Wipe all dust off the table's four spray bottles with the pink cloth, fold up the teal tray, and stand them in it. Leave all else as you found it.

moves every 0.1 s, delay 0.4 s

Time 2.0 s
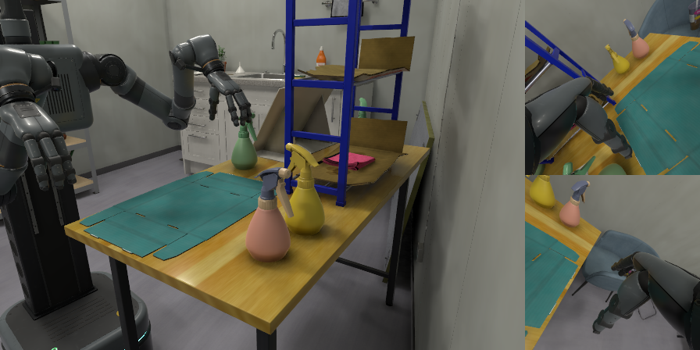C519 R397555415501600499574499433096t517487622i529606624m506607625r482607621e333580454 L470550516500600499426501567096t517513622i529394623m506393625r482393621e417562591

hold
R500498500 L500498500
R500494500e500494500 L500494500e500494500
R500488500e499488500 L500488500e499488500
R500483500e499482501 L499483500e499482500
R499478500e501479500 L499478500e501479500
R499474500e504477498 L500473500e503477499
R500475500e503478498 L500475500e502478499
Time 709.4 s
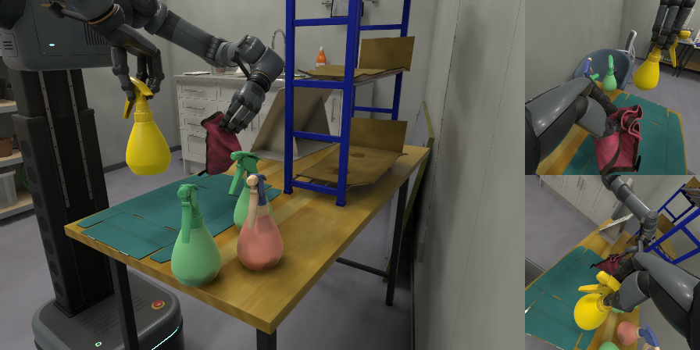C519 R435519443500600500567500574010t515528625i524555626m506555626r487552622e333471400 L473547480437576488481500598003t516474624i523455623m506454624r488456619e458507589

R502499501500511499500
hold
hold
hold
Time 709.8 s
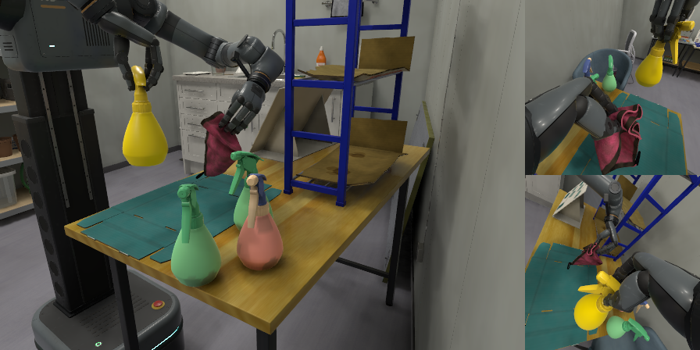C519 R436516443500600501593500536010t514528625i524555626m506555626r487552622e330469400 L473547480437576488481500598003t516474624i523454624m506454624r488455620e458507589

hold
hold
R500499500499500501500
hold
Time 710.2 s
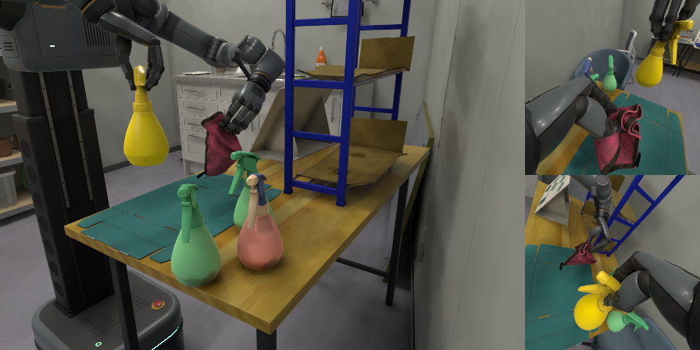C519 R437516444501600501595499530010t514528625i524555626m506555626r487552622e330470400 L473547480437576488481500598003t516474624i523454624m506454624r488455620e458507589

hold
hold
hold
hold
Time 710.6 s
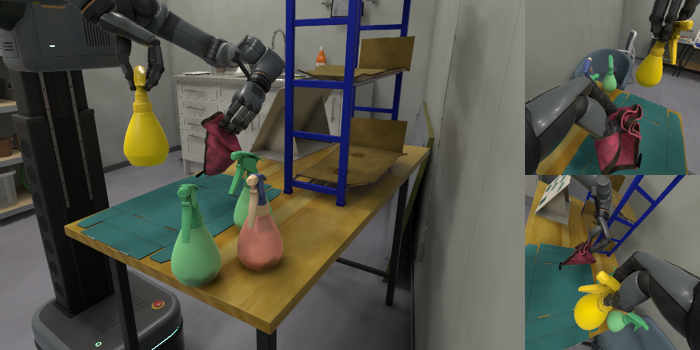C519 R437516443500600501595500530010t514528625i524555626m506555626r487552622e330470400 L473547480437576488481500598003t516474624i523454624m506454624r488455620e458507589

Rt507543481m500485492
hold
hold
hold
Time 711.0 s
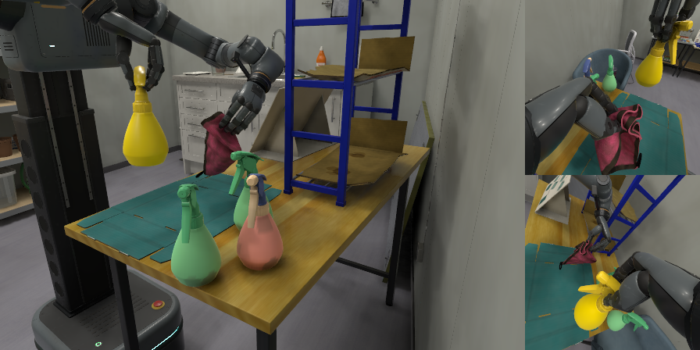C519 R437516443500600500595500530010t514528625i524555626m506555626r487552622e330470400 L473547480437576488481500598003t516474624i523454624m506454624r488455620e458507589

hold
hold
hold
R499488500 L500497506499497502500
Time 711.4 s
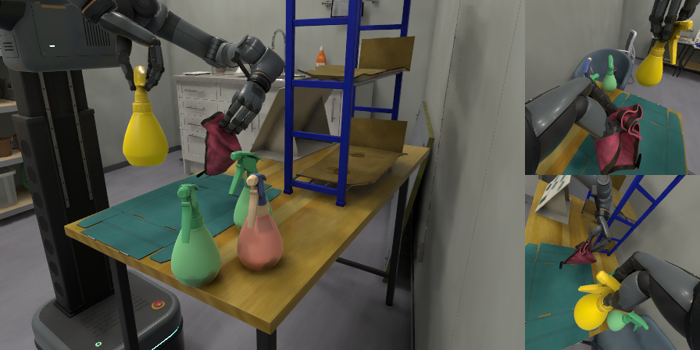C519 R437516443500600500595500530010t515528625i524555626m506555626r487552622e330470400 L473547480437576488481500598003t516474624i523454624m506454624r488455620e458507589

R500479500501501500500 L500495511498494503500
R503483503505503501500 L500494513498492503500
R507498506510507502500 L500494514497491503500e491492520
R513520509516511503500 L501493517497490503500
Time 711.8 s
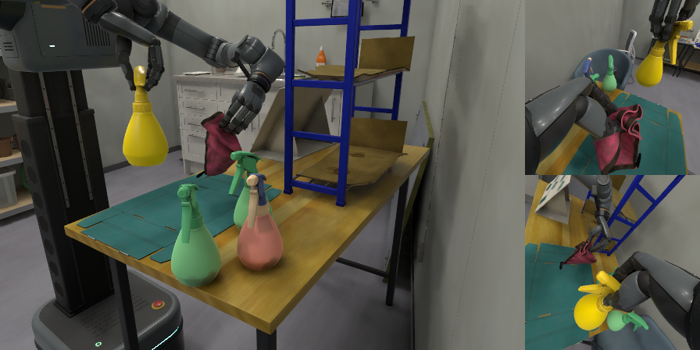C519 R437516443500600501595500530010t515528625i524555626m506555626r487552622e330469400 L473547480436576487481500598003t516474624i523454624m506454624r488455620e458507591

R518540510521515504500 L501492520496488504500t503481495
R518550512524516504500 L500491522496486506500
R517550513523516504500 L501490524496487505500t503478493i499511495m500505497
R517549514522515503500 L502491524497490504500t504474492i499513494m500507497r500501500
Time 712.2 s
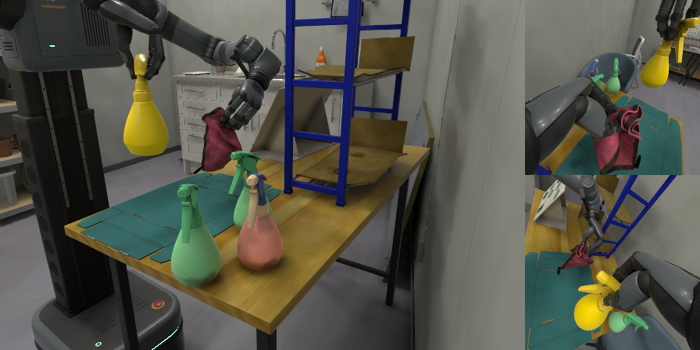C519 R438511445499600508597499525010t515528625i524555626m506555626r487552621e331468400 L473545485435573478470502595003t516473624i523454624m506454624r488455620e455505597

R519546516521515502500 L503492523498493503500t504471490i499515493m500508496
R522539521519513500500 L506493522498496502500t505468488i499517492m500509495r500502499
R527530527516510498500 L507494522499498501500t505472490i499515493m500508496r500501499
R531521532512507496500 L509495522500501500500t505468488i499516492m500509495
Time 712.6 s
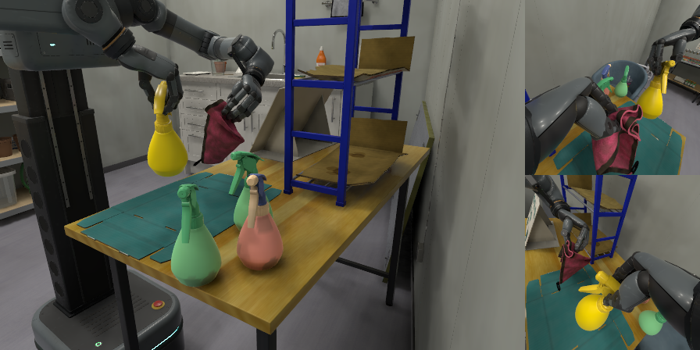C519 R447533452498590544600502500010t515528625i524555626m506555626r487551621e338487402 L474540495437566460451505587003t515473623i523453624m506453624r488455620e445499613

R534515535508506494500 L510496522501503499500t504475491i499512494m500507496r500499500
R537509531503506495500 L511496521502506499500t504475492r500499501
R541505524497507498500 L512497521503509498500t503482495i499509496m500505497r500498501
R546500511488510502500e542512525 L513497520503510497500t503481494i499511495m500506497e508496495
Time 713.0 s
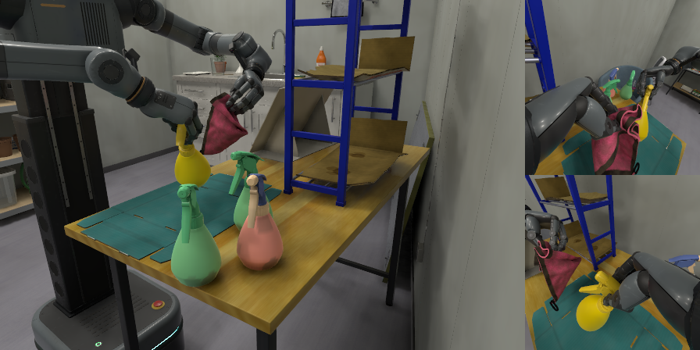C519 R458548462507575566599504485010t515528625i524555626m506555626r487551621e345504408 L476537504438564455445506584003t515472624i523454623m506453625r488456619e440496618

R549496500481512506500 L514498520503510497500t504477492i499513494m500507496r500501500e509495495
R552494493476513509500 L514498520503510497500t503482495i499510496m500505497r500499500
R553493491474514511500 L513498520503510496500r500500501
R553492490473514511500 L511497519503510496500
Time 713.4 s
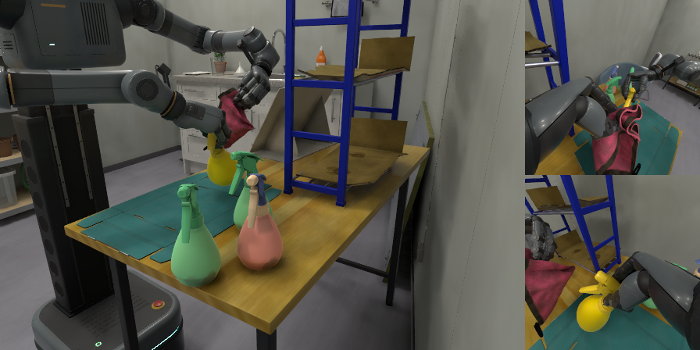C519 R472552473515573566597500478010t515528625i524555626m506555626r487551621e355513417 L480536513436567462452505588003t515472623i524452624m506452625r488455620e440496618

R549495492474513510500e562459548 L510498517503509497500
R541500492478511508500e550462552 L509498514502507498500r500500499
R530507493483508505500e535475554 L507498512502506498500
R516513496490505503500e519487541 L505498510502506498500
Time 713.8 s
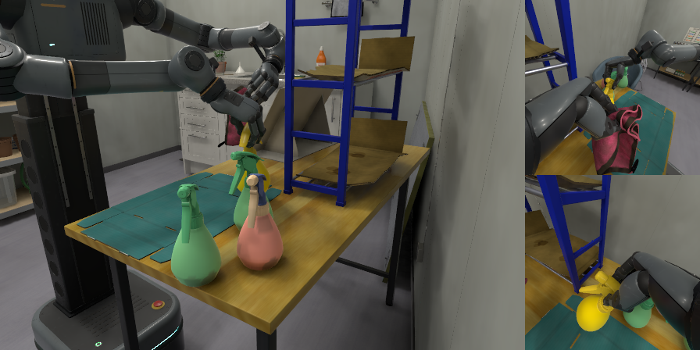C519 R494551470514592537591502460010t515528625i524555626m506555626r487551621e379508429 L486535522435572474466503594003t515473624i523453624m506453624r488454620e444494616

R505514498e508495521 L505498509502505498500
R500513498e502499508 L503499506502503499500
R499509498499500499500e501499503 L501499502
R500505499e501498502 L500500501500501500500
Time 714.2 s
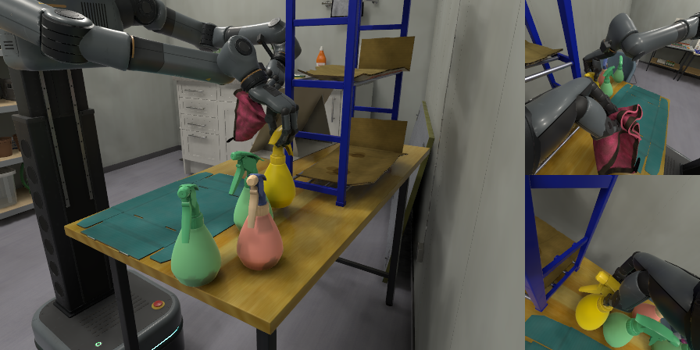C519 R511553466505600505584499446010t515528625i524555626m506555626r487551621e400494451 L491535529436575483476501597003t516473624i523454624m506453624r488455620e447493614

R500503501e501498502
R499503501e502499501 L499500500
hold
hold
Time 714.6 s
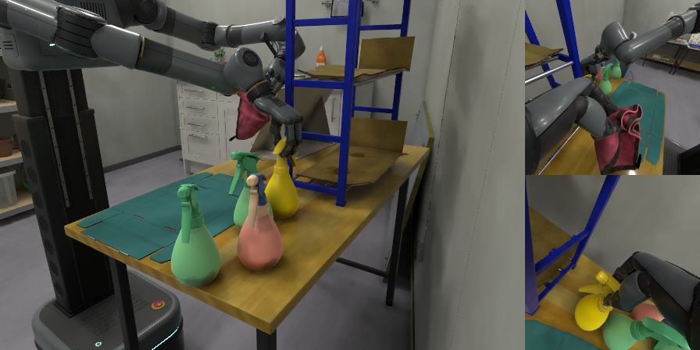C519 R513559465505600502583497444010t515528625i524555626m506555626r487551621e403493457 L492535531436576488481499598003t516473624i523454624m506453624r488454620e448493612

R500503500
hold
hold
L501500500
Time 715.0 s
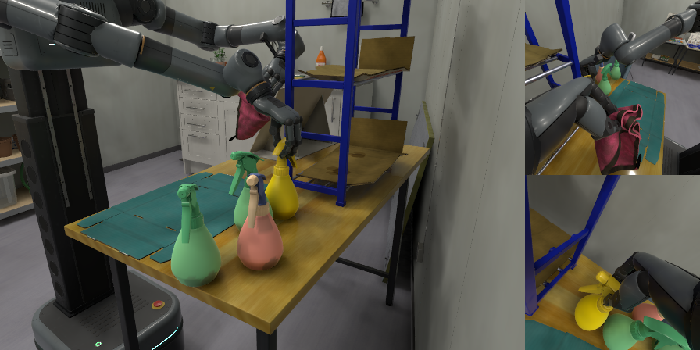C519 R513559465505600501583496444010t515528625i524555626m506555626r487551621e403492457 L492535532436576488482500598003t516473624i523454624m506453624r488454620e448493612

hold
L501501500
hold
hold
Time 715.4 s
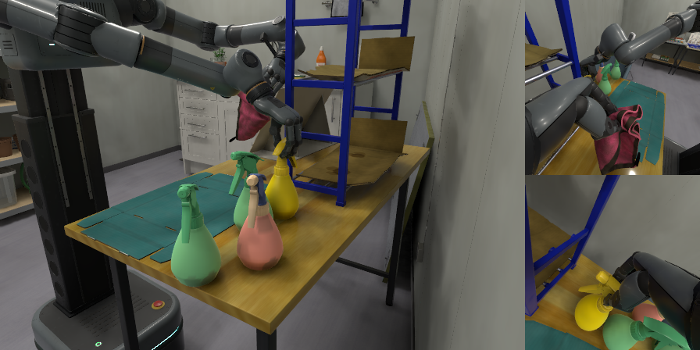C519 R513559465505600501583496444010t515528625i524555626m506555626r487551621e403492457 L492535532436576488482500598003t516473624i523454624m506453624r488454620e448493612

hold
R500500500
hold
hold
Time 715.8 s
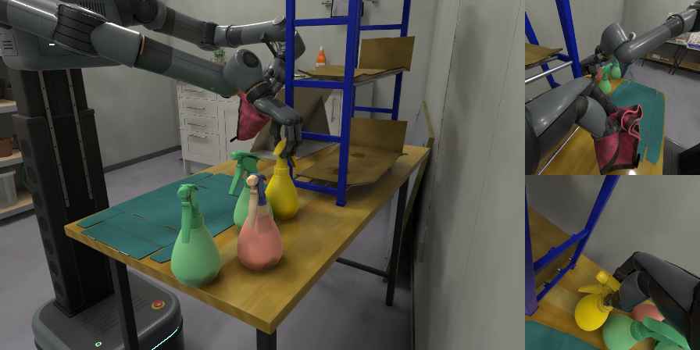C519 R513559465505600501583496444010t515528625i524555626m506555626r487551621e403492457 L492535532436576488482500598003t516473624i523454624m506453624r488454620e448493612

R500500500
hold
R500499500
hold
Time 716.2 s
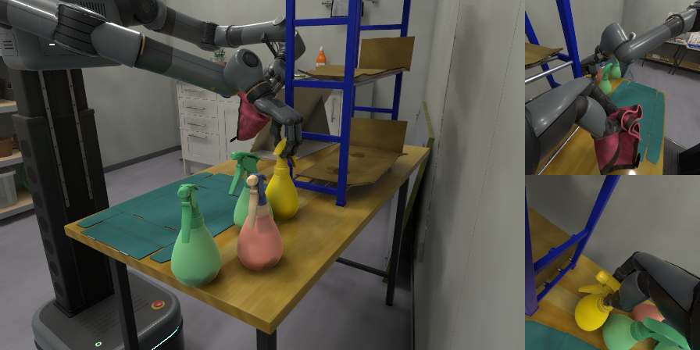C519 R513559465505600501583497444010t515528625i524555626m506555626r487551621e403492457 L492535532436576488482500598003t516473624i523454624m506453624r488454620e448493612

hold
hold
hold
hold
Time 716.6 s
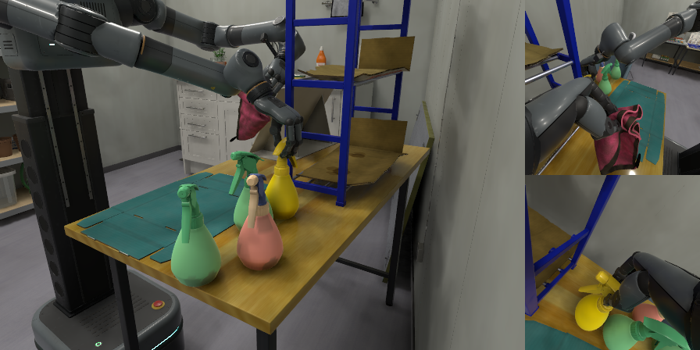C519 R513559465505600501583497444010t515528625i524555626m506555626r487551621e403492457 L492535532436576488482500598003t516473624i523454624m506453624r488454620e448493612

hold
hold
Rt505535487i498480491m500488494r500496498
Rt501514497i499492497m500495498r500499499
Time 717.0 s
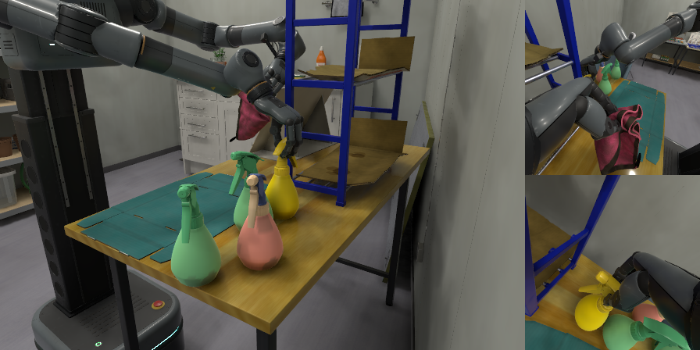C519 R513559465505600501583497444010t515528625i524555626m506555626r487551621e403492457 L492535532436576488482500598003t516473624i523454624m506453624r488454620e448493612

Rt500499500i500501500m500501500r500501500
Rt500499500r500501500
Rt500499500i500502500m500502500r500502500
Rt500499500i500502500m500502500r500502500
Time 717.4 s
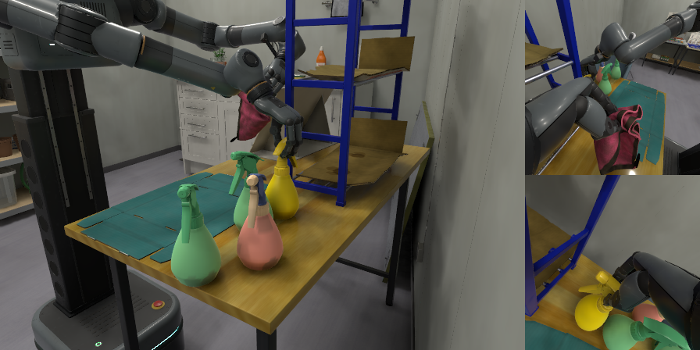C519 R513559465505600501583497444011t515527625i524555626m506555626r487551621e403492457 L492535532436576488482500598003t516473624i523454624m506453624r488454620e448493612

Rt501497499i501506499m500506499r500504499
Rt502495498i501512499m500510499r498517501
Rt502492498i501514499m500513499r498519500
Rt501493499i501513499m500513499r499513499
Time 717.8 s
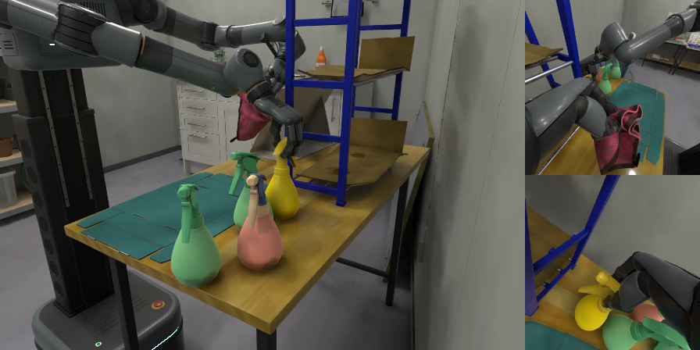C519 R513559465505600501583497444016t515525625i524558626m506557626r487554622e403492457 L492535532436576488482500598003t516473624i523454624m506453624r488454620e448493612

Rt500497500i501507500r499508499
Rt500501500m500504500
hold
R499499501
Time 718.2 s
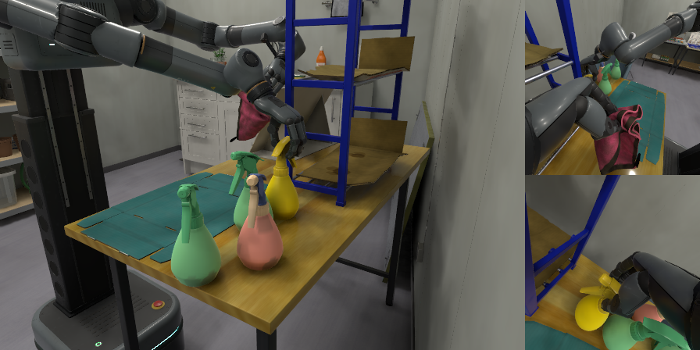C519 R513559465505600501583497444034t517519623i526570625m506569625r485570622e403492457 L492535532436576488482500598003t516473624i523454624m506453624r488454620e448493612

R499496501
R500486500e502487491
R500477499e503480487
R500471499
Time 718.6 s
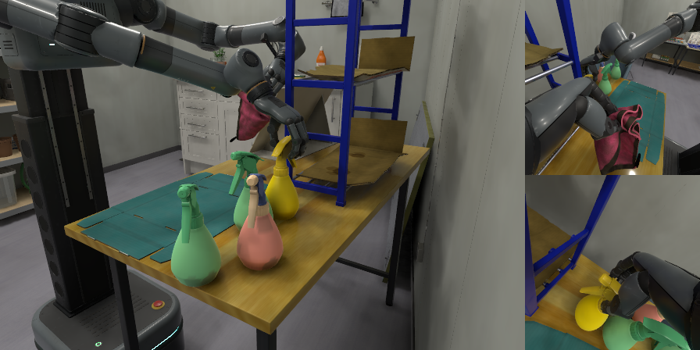C519 R513559465505600501583497444040t517518623i526575625m506575625r485575621e403492457 L492535532436576488482500598003t516473624i523454624m506453624r488454620e448493612

R500472499
R500481499
hold
hold
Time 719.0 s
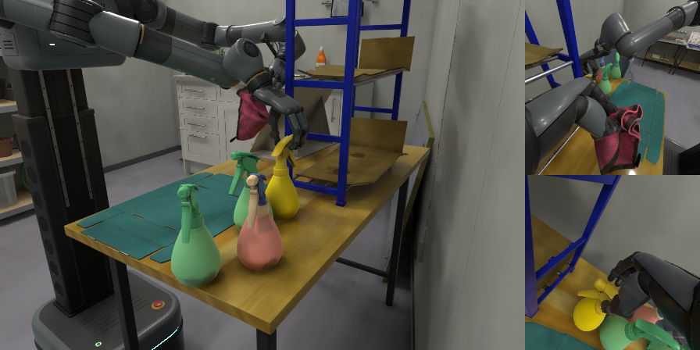C519 R513552465505600501583496444040t517519623i526575625m506575625r485575621e404487454 L492535532436576488482500598003t516473624i523454624m506453624r488454620e448493612

hold
hold
hold
hold
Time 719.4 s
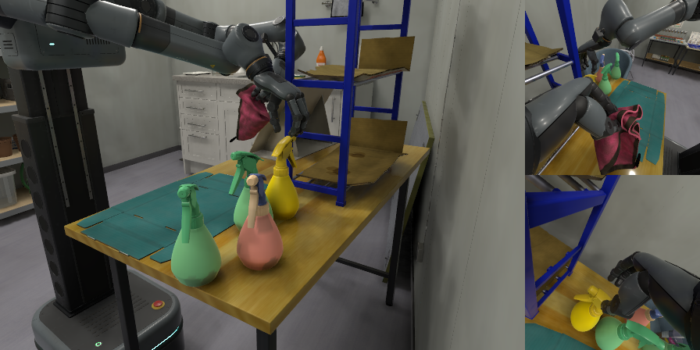C519 R513545465505600501583497444040t517519623i526575625m506575625r485575621e404483450 L492535532436576488482500598003t516473624i523454624m506453624r488454620e448493612

hold
hold
hold
hold
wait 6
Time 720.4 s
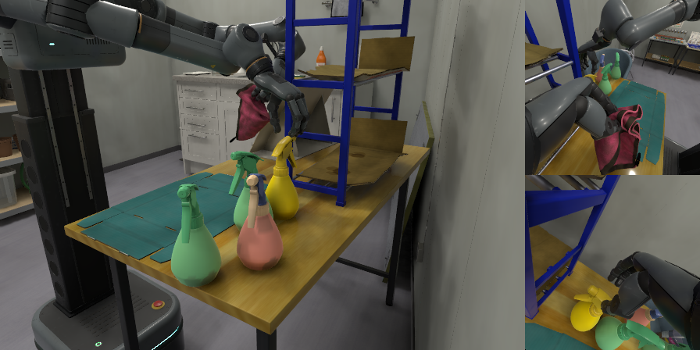C519 R513545465505600501583497444040t517519623i526575625m506575625r485575621e404483451 L492535532436576488482500598003t516473624i523454624m506453624r488454620e448493612

hold
hold
hold
hold
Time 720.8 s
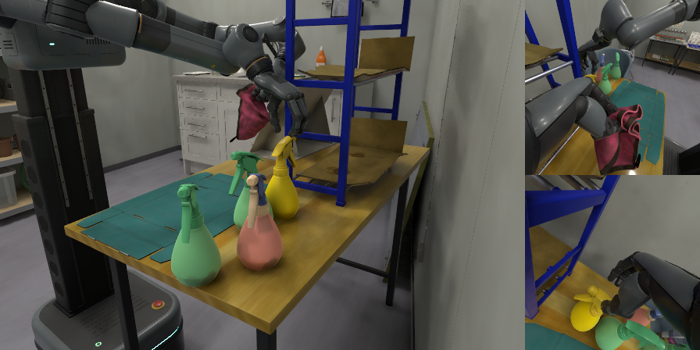C519 R513545465505600501583497444040t517519623i526575625m506575625r485575621e404483451 L492535532436576488482500598003t516473624i523454624m506453624r488454620e448493612

hold
hold
hold
hold
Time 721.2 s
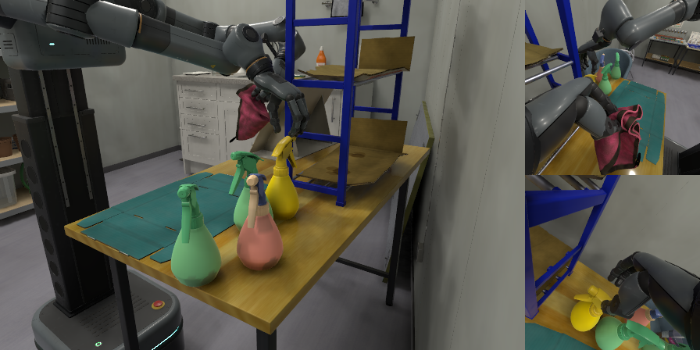C519 R513545465505600501583497444040t517519623i526575625m506575625r485575621e404483451 L492535532436576488482500598003t516473624i523454624m506453624r488454620e448493612

hold
hold
hold
hold
R491495495499507502500t500496500i500503500m500504500r500503500 L495504490500506498500
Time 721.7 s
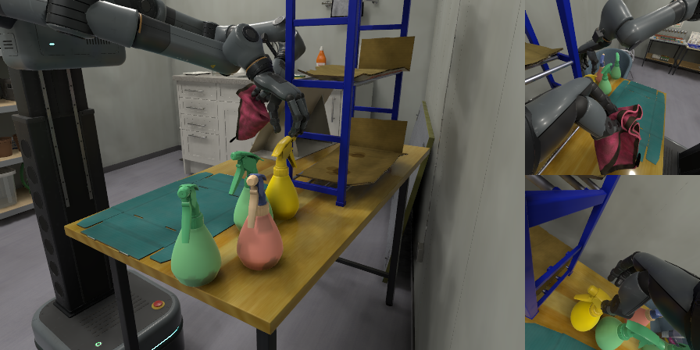C519 R513545465505600501583497444040t517519623i526575625m506575625r485575621e404483451 L492535532436576488482500598003t516473624i523454624m506453624r488454620e448493612

R481491489497516505500t500491500i501509500m500509500r499509500 L490509479500510497500
R472487480495522507500t500488500i501512500m500512500r499511500 L483507466500504500500
R466485472495523508500e495488483 L478504459499496503500
R467488463498512504500e486489464 L476507458496496503500t503479494i499509496m500505498
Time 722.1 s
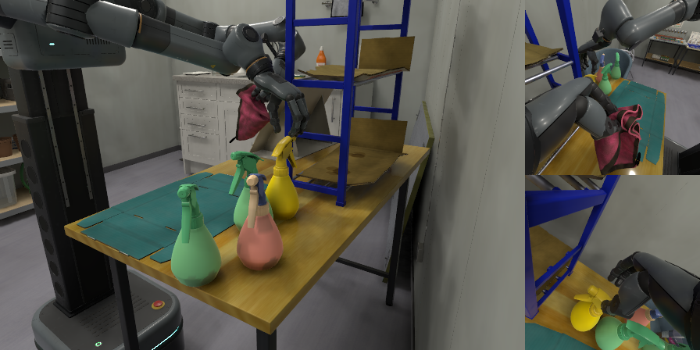C519 R512545465504600500580497441041t517518623i526575625m506575625r485576621e404483450 L492536531436577490485500599003t516473624i523454624m506453624r488454620e449494611

R472495459502497500500r500502500e474493449 L480511461495499502500t503476492i499511495m500506497
R480501462505489497500r500501500 L492507470500498500500t504472490i499513493m500507496r500501500
R487503470505488497500 L503501481504495498500t504469488i499516492m500508495
R493501484503493498500 L506498492504496498500t505466486i499517491m500509495r500502499
